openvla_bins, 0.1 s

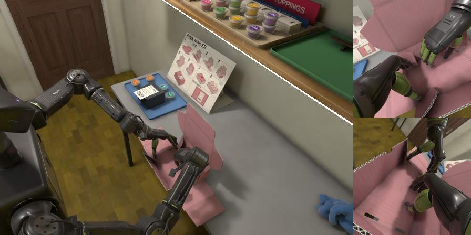R 27 220 1167, 11 66 74, -55 -58 60, 44, tips 15 17 125, 21 76 126, 4 76 126, -13 77 121, -27 79 109. L -51 155 1217, 24 85 46, -88 40 -28, 91, tips 12 6 124, 21 -100 126, 4 -101 125, -13 -102 121, -28 -99 105. Base. Camera 1775, 0 -73 -68

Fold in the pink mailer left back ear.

128 128 128 128 128 128 108 128 128 128 128 128 128 128 128 128 128 128 128 128 128 128 130 130 126 127 128 128 246 128 128 128 128 128 128 128 128 128 128 128 128 128 128 128 128 128 128
